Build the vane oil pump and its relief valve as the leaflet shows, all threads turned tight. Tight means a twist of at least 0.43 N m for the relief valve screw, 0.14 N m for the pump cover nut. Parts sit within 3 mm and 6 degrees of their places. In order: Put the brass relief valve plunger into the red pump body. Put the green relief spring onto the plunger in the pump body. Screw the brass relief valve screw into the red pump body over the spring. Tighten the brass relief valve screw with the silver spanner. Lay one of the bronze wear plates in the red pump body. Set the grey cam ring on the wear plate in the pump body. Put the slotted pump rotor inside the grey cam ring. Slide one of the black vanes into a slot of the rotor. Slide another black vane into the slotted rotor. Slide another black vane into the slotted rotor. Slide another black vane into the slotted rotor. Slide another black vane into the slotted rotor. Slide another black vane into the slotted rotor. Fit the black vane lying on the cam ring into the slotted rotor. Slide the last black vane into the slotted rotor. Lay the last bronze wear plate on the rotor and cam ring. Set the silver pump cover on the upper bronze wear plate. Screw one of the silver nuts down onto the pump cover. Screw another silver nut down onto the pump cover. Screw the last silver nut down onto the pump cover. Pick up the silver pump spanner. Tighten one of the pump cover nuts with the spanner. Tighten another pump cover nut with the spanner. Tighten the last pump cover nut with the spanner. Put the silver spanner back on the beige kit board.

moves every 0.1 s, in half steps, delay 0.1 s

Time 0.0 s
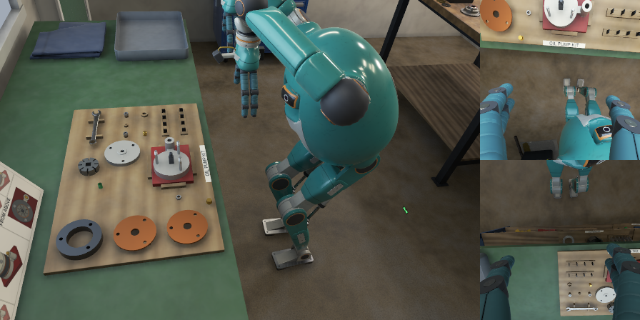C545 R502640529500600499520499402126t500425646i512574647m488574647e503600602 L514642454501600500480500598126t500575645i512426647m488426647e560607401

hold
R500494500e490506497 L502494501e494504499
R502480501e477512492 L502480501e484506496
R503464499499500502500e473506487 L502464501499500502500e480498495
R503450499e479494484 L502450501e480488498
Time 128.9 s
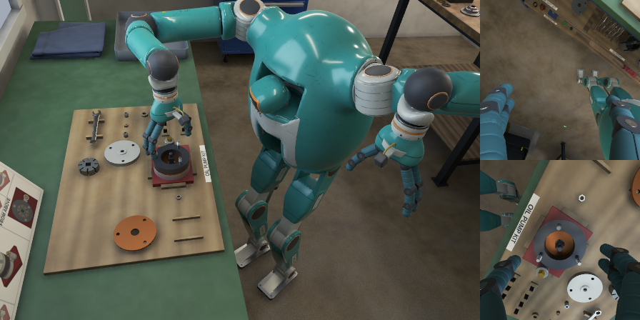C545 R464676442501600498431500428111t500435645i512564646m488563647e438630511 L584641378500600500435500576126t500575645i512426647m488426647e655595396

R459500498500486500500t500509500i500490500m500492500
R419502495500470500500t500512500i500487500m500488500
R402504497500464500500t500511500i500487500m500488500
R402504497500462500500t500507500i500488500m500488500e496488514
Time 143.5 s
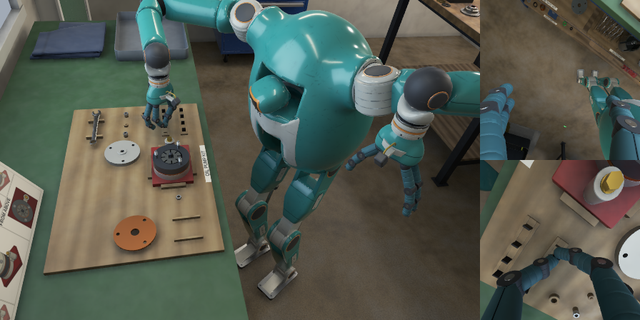C545 R453690483500600499433499425009t500490643i512500642m488531646e440627556 L584641378500600500435500576126t500575645i512426647m488426647e655595396

R508466471502534501500
R508474469502538501500
R510476470502538499500
R510478470502538499500
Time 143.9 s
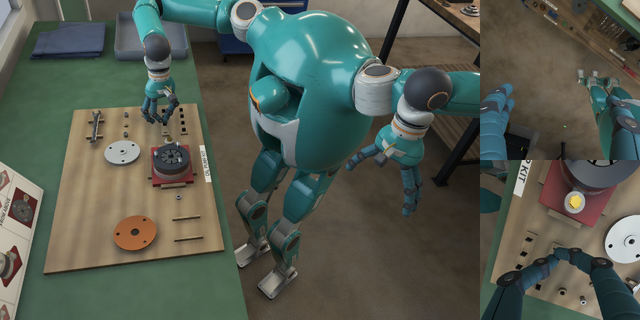C545 R455683477500600501417501444009t500490643i512500642m488531646e438627548 L584641378500600500435500576126t500575645i512426647m488426647e655595396

R508482469502538501500
R510486470502538501500
R509488471502538501500e494494466
R508488471501538498500
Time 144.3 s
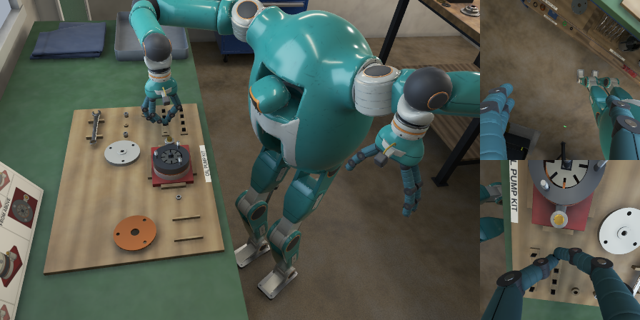C545 R457679471501600502405502470009t500490643i512500642m488531646e437627540 L584641378500600500435500576126t500575645i512426647m488426647e655595396

R508490469501536498500
R510492470501536498500
R509490471502538501500
R509490471502538501500
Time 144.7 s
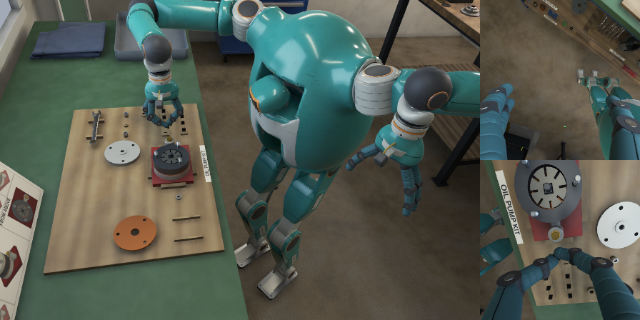C545 R459677464503600502400503497009t500490643i512500642m488531646e436626533 L584641378500600500435500576126t500575645i512426647m488426647e655595396

R509494471501538498500
R507496473501538498500
R507498475501538498500
R506500479500538500500
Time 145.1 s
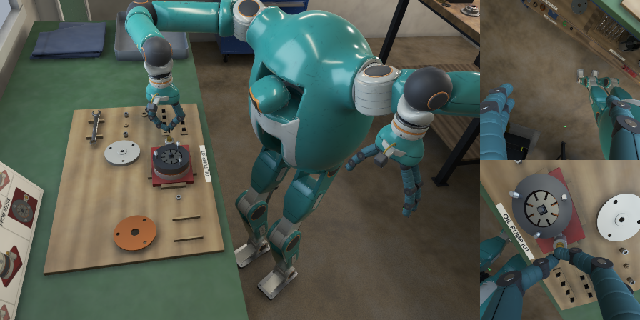C545 R461676458504600502403504526009t500490643i512500642m488531646e436627527 L584641378500600500435500576126t500575645i512426647m488426647e655595396

R505500483500536500500
R505500483501536498500
R507500481501536498500
R508502477500526500500
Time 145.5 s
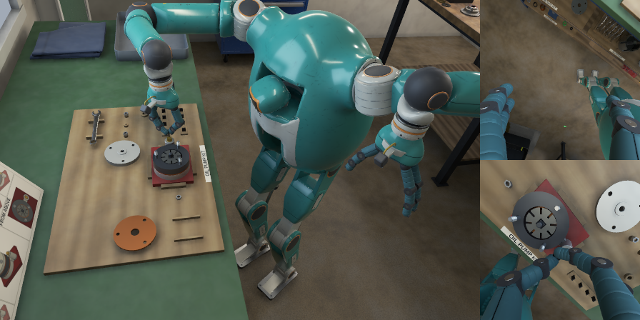C545 R462676454506600501414505551009t500490643i512500642m488531646e436627523 L584641378500600500435500576126t500575645i512426647m488426647e655595396

R507502475500514500500
R507512481
R503524488
R502532494500500500500
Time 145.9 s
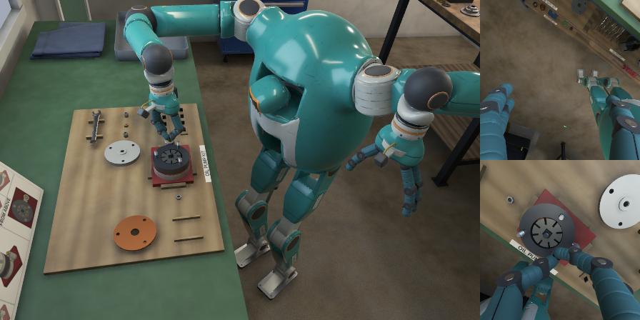C545 R463677450506600501419505559009t500490643i512500642m488531646e437629519 L584641378500600500435500576126t500575645i512426647m488426647e655595396

R501532498
R500522500
R500510500
hold
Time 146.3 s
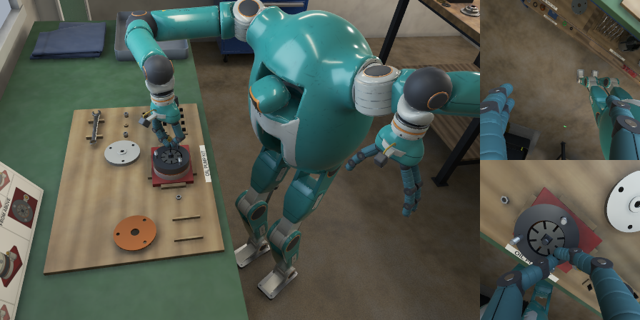C545 R463683449506600501419504559009t500490643i512500642m488531646e437632519 L584641378500600500435500576126t500575645i512426647m488426647e655595396

hold
R500502500501504498500
R500506500501510496500
R501508498501510496500
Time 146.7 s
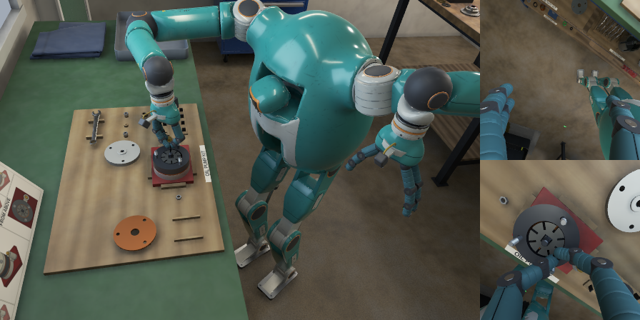C545 R464684449508600501421505562009t500490643i512500642m488531646e437632519 L584641378500600500435500576126t500575645i512426647m488426647e655595396

R501508498501506498500
R500506500
R500506500
R500506500
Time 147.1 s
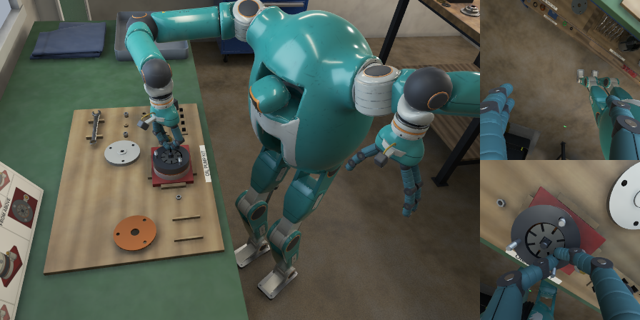C545 R464685449508600501423506564009t500490643i512500642m488531646e437633519 L584641378500600500435500576126t500575645i512426647m488426647e655595396

hold
Ri500505502
Ri500507504
R500502500i500509504
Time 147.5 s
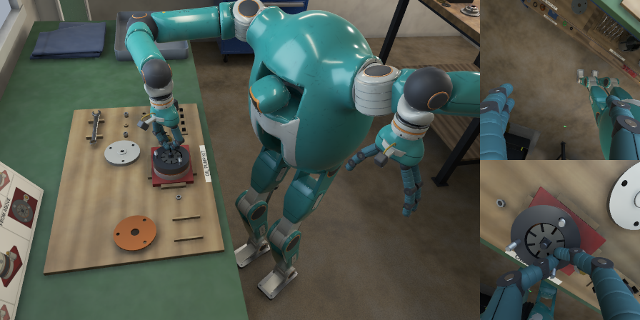C545 R464685449508600501423506564009t500491642i512504643m488531646e437633519 L584641378500600500435500576126t500575645i512426647m488426647e655595396

R500492500t500503499i500506503
R500482500t500502500i500501500
R500486500i500495498
R500494500t500501501i500494497
